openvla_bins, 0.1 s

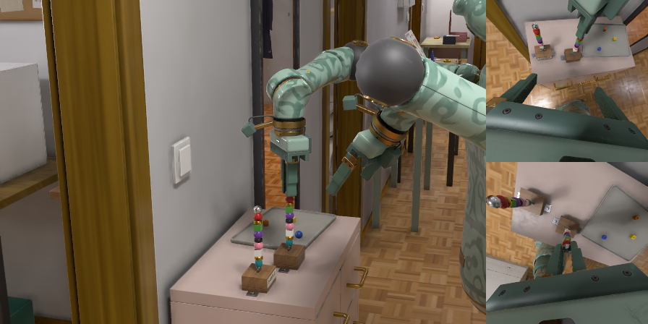R 98 57 1494, 2 97 26, -29 -24 93, 16. L 208 35 1359, -41 71 58, 66 -21 72, 110. Camera 617, -2 -96 -26

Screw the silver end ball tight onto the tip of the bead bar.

128 128 128 129 168 139 23 128 128 128 128 128 128 255
